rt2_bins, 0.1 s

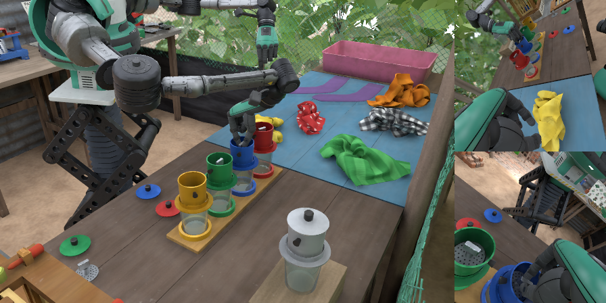R 449 -264 163, -1 -1 -100, -86 51 0, 0, tips 15 36 125, 16 54 126, 6 44 72, -10 40 64, -21 39 58. L 507 196 221, 0 0 -100, 0 100 0, 5, tips 15 -32 124, 15 -61 125, 6 -44 74, -10 -40 66, -21 -39 60. Base. Camera 470 -1146 649, -6 86 -51, 100 6 -1

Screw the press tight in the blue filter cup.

0 128 128 127 128 128 124 255 128 128 128 128 128 128 128 128 127 128 128 127 128 128 127 128 128 128 128 128 128 241 128 128 128 128 128 128 128 128 128 128 128 128 128 128 128 128 128 128
